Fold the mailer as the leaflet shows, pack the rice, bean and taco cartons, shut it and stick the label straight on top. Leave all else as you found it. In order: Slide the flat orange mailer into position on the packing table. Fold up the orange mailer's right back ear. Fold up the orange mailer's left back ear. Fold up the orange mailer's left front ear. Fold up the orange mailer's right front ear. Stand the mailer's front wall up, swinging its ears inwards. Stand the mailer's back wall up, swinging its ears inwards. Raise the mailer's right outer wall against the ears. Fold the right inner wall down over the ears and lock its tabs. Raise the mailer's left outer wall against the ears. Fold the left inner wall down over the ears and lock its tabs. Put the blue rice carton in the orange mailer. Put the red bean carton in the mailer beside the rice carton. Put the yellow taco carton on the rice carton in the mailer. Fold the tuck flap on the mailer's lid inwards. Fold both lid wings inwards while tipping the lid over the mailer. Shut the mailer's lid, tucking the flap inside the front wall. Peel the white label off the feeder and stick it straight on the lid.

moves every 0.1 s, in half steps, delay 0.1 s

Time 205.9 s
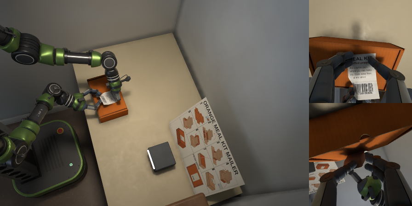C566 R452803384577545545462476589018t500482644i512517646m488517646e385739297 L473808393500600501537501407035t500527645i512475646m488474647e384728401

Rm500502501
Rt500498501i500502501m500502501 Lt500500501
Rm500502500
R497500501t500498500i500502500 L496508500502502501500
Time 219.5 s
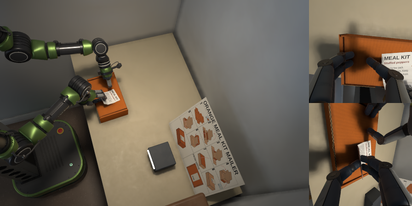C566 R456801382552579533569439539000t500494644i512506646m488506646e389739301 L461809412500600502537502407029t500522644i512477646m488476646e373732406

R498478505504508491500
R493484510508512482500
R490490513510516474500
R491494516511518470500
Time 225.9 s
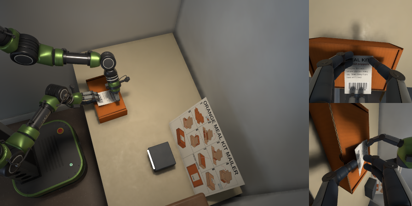C566 R446805382580552532548414519012t500485645i512515646m488514646e383738289 L472808392501600501537500407036t500528646i512475647m488475646e383728401

R453522483497500507500t500499500
R459532484497500507500 Lt500502501
R474544490498500505500
R488552497
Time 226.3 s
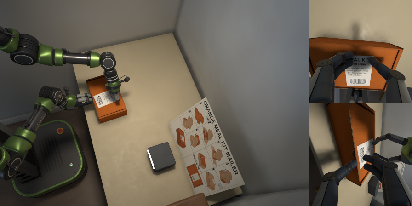C566 R439809379578555531551417520013t500484645i512515646m488514646e383738287 L472808392501600501537500407036t500528646i512475647m488475646e383728401

R501550503 Lt500501501
R507540503
R505524502 L483508499
R504512502m500501501 L469506495
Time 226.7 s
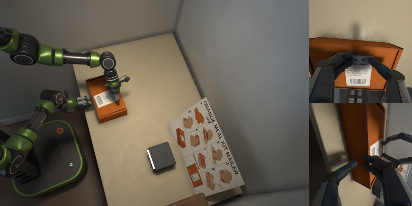C566 R439817379577556530552417520012t500484645i512513646m488514646e383739289 L472808392501600501537500407036t500528646i512475647m488475646e383728401

Ri500502501 L455506488
L450506484t500499500
Ri500503502m500503501 L449506482
L449506482
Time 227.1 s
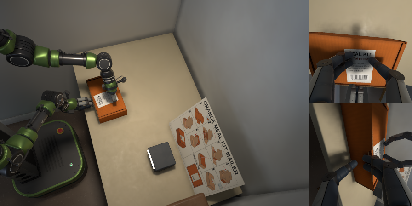C566 R439818379577556530552417520012t500484645i512513646m488513646e383739290 L466808391501600501537501407036t500527646i512475647m488475646e375732399

Rm500503501 L449506482
Ri500504501 L451506482
Rm500503501 L451506482t500500499
Rm500504501 L451506482
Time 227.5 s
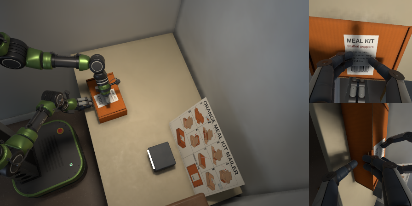C566 R439818379577556530552417520012t500484645i512513646m488513646e383739290 L459809387500600501537501407035t500526646i512475647m488475646e367735398

Ri500504502 L463492485
R502498501t500497500i500507502m500507501 L476476494t500504500i500497500m500497500
R500492485t500489500i500517501m500516501 L481454518t500505500i500495500m500496500
R498486462t500496500i500510501m500508501 L475440546t500503500i500496500
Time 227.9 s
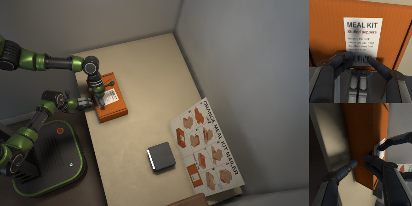C566 R439818380577556530552417520018t500482645i512516647m488517647e383739289 L453807386500600502537502407038t500528645i512474647m488473646e361736398

R502472437t500493500i500515500m500512500 L467434569t500506500i500494500m500494500
R510460423t500491500i500513499m500508499 L463432578t500503500i500497500m500497500
R521446419t500491500i500506499m500505499 L462430579498500499500t500508500i500492500m500492500
R526440417i500500499 L463432578
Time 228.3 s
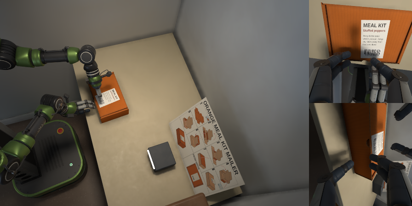C566 R440813370577556531552417521043t500472646i512533647m488531647e379737278 L448796397500600501537501407048t500533645i512468647m488468646e356737399

R529436416 L471450559
R529436416i500498500 L483474534
R522450437
hold
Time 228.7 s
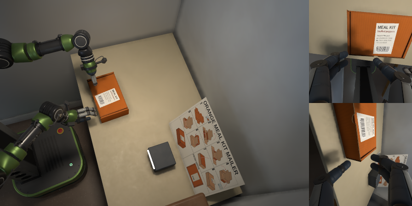C566 R445803356577557531553418521046t500468646i512532646m488531646e369734269 L444788406501600500537500407059t500539645i512463647m488463646e354738400

R503490488
hold
hold
L525510474
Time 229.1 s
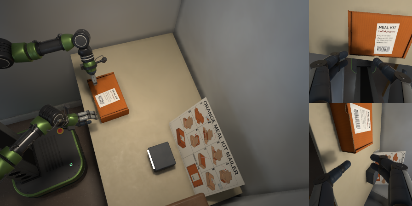C566 R446800353577556531552417520046t500468646i512531647m488531646e368733269 L444788406500600501537501407059t500539645i512462647m488463646e354738400

L552520449498498499500
L571528429497498497500
L577530425
L576532423497498497500
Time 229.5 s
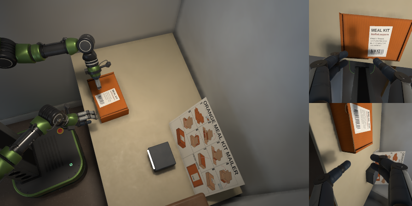C566 R446801353577556530552417521046t500468646i512531647m488531646e368733269 L453792398501600500538500407059t500539645i512462647m488463646e362736400

L576532424497498497500
L570536433496498494500
L562542445
L543552467
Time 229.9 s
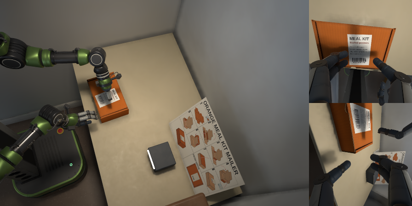C566 R446801353577556530552417520046t500468646i512531647m488531646e368733268 L466798386502600498539498408059t500539645i512462647m488463646e373733398

L528556486
L512550499
L504536502
L492510499
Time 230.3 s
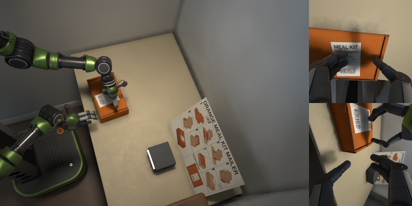C566 R446801353577556530552417520046t500468646i512531647m488531646e368733268 L471807383503600498539497408059t500539645i512462647m488463646e379730398

L483488494
L464482484
L448488474
L446500474
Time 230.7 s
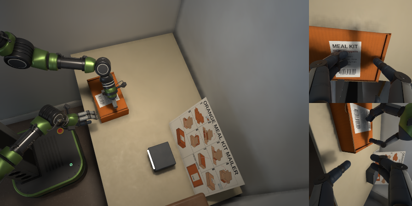C566 R446801353577556530552417520046t500468646i512531647m488531646e368733268 L468806381504600498539496408059t500539645i512462647m488463646e373733397

L458508481
L474514489
L485516493
L493496497
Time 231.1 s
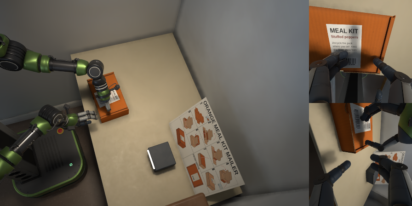C566 R446801353577556531552417520046t500468646i512531647m488531646e368733269 L461808378504600498539497408059t500539645i512462647m488463646e368735396

L492470503
L483450523
L469444545501500503500
L457444566
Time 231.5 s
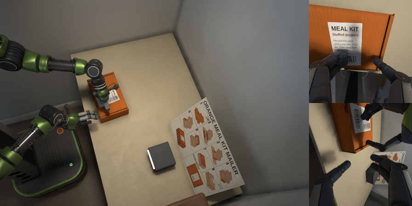C566 R446801353577556530552417520046t500468646i512531647m488531646e368733269 L460803380504600498539497408059t500539645i512462647m488463646e364736397

L451444579503502503500
L450444587503502503500
L449444589505502504500
L450444587505502504500
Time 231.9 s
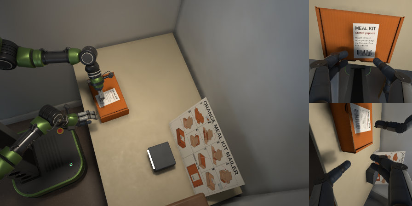C566 R446801353577556531552417520046t500468646i512531647m488531646e368733269 L452794393502600499538498408059t500539645i512462647m488463646e357737399

L451448581
L464464556503502503500
L480482530
hold
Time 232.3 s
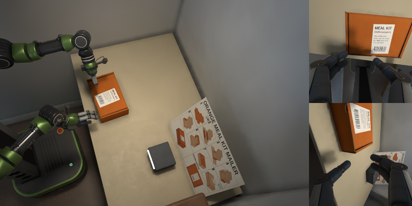C566 R446801353577556530552417520046t500468646i512531647m488531646e368733269 L444786405501600500537500407059t500539645i512462647m488463646e354738400

L499498502
hold
hold
hold
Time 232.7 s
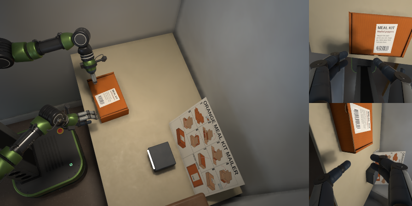C566 R446801353577556530552417520046t500468646i512531647m488531646e368733269 L444786406500600501537501407059t500539645i512462647m488463646e354738400

hold
hold
hold
hold
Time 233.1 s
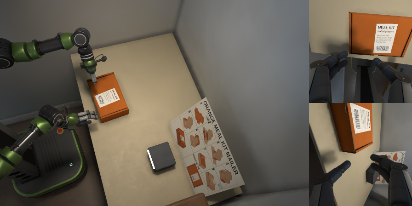C566 R446801353577556530552417520046t500468646i512531647m488531646e368733269 L444786406500600501537501407059t500539645i512462647m488463646e354738400

hold
hold
hold
hold
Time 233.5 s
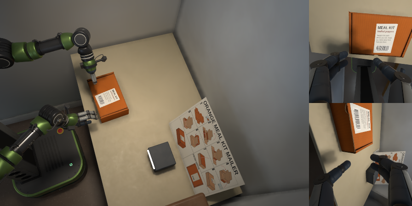C566 R446801353577556530552417520046t500468646i512531647m488531646e368733269 L444786406500600501537501407059t500539645i512462647m488463646e354738400

done
